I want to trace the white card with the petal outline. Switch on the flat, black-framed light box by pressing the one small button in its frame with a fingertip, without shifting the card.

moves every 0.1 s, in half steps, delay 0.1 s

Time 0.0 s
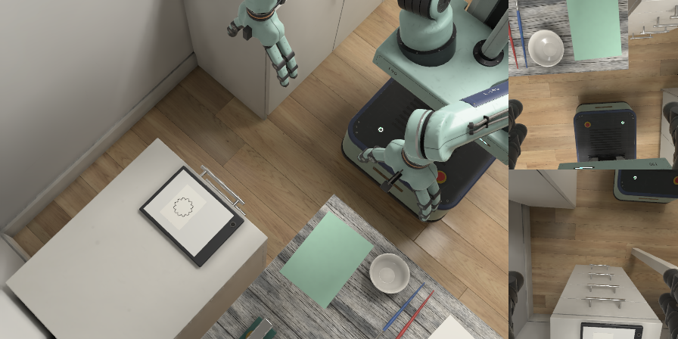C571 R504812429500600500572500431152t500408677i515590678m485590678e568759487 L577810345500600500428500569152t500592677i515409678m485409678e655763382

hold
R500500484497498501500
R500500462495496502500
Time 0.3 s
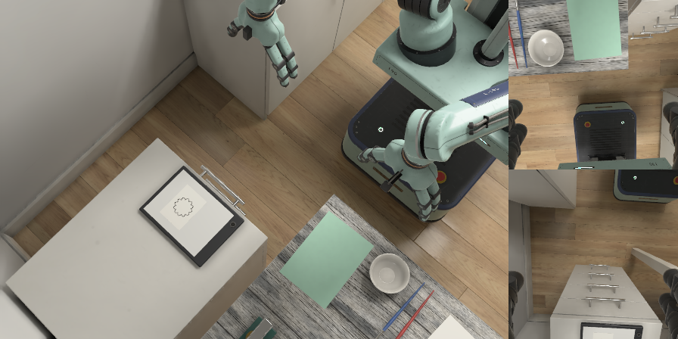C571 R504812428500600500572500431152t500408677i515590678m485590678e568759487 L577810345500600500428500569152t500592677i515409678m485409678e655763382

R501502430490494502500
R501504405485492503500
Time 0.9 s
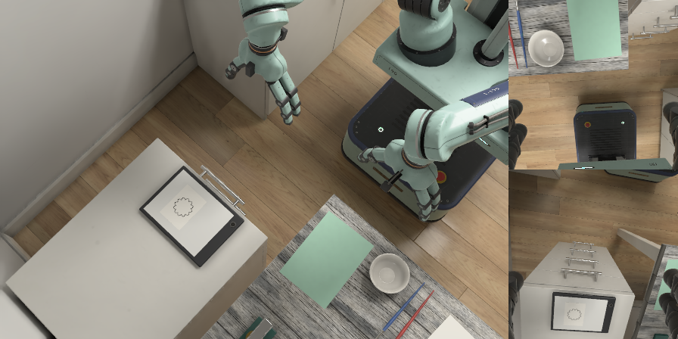C571 R504814400498599486578493438152t500408677i515590678m485590678e564763476 L577810345500600500428500569152t500592677i515409678m485409678e655763382

R500526389481490506500
R499532391481490506500
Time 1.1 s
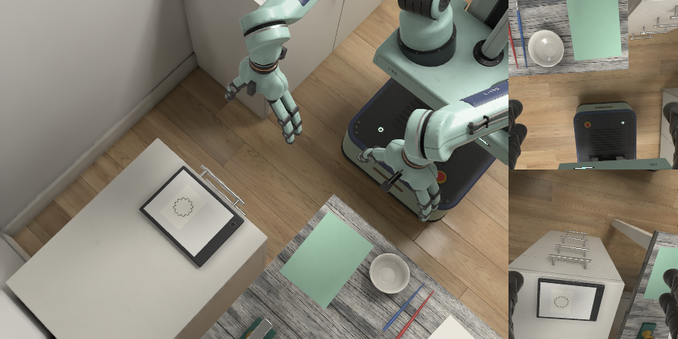C571 R504817388498598480580490441152t500408677i515590678m485590678e562766470 L577810345500600500428500569152t500592677i515409678m485409678e655763382

R498538393479492505500
R497544394480492503500
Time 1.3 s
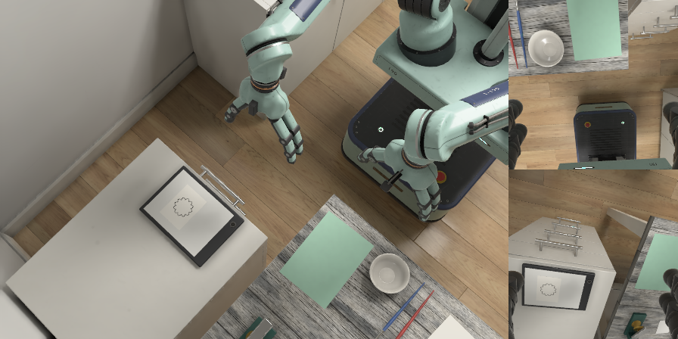C571 R504820376497596474583488445152t500408677i515590678m485590678e560769465 L577810345500600500428500569152t500592677i515409678m485409678e655763382

R499552400480490503500
R497558403481490506500
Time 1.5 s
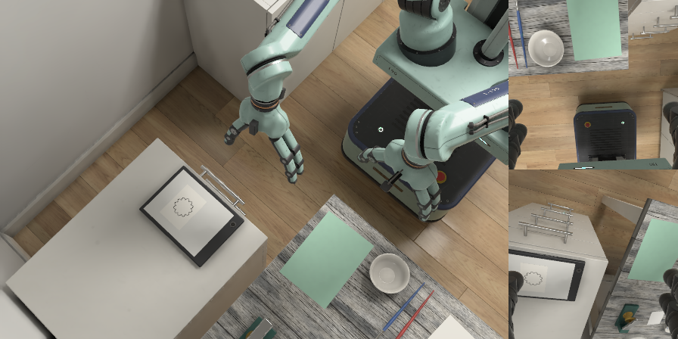C571 R504825365497595468584485448152t500408677i515590678m485590678e558773460 L577810345500600500428500569152t500592677i515409678m485409678e655763382

R498566410481490506500
R498576415479490505500
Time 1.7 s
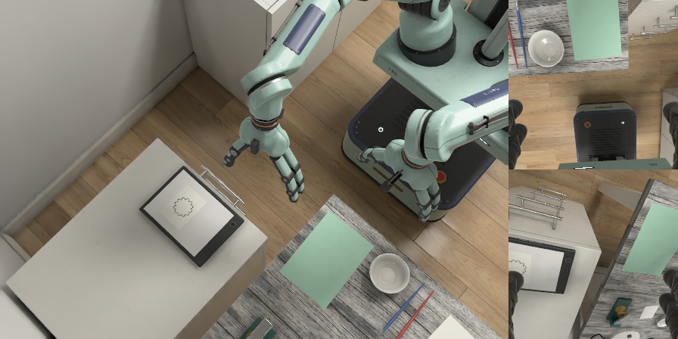C571 R504831355497592462587483453152t500408677i515590678m485590678e556776456 L577810345500600500428500569152t500592677i515409678m485409678e655763382

R498584422479490505500
R496590430480492503500
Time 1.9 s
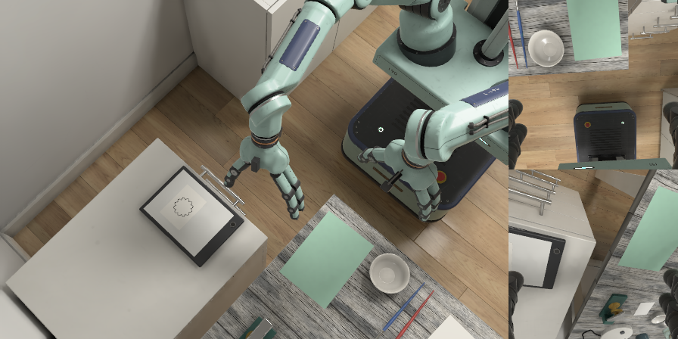C571 R504840346497590456588481457152t500408677i515590678m485590678e554780453 L577810345500600500428500569152t500592677i515409678m485409678e655763382

R497582446483492502500
R498564465486494504500
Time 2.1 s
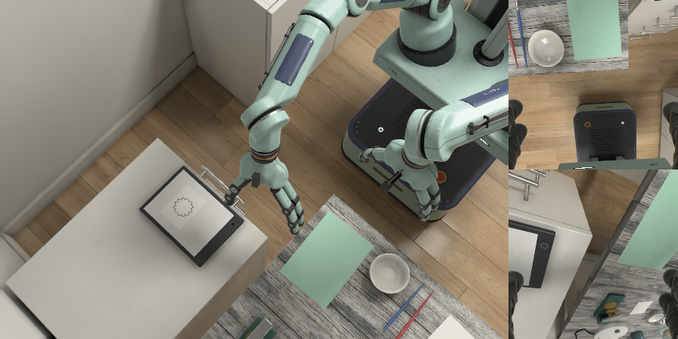C571 R504849339498587450590479461152t500408677i515590678m485590678e551785451 L577810345500600500428500569152t500592677i515409678m485409678e655763382

R498538483
R501516494
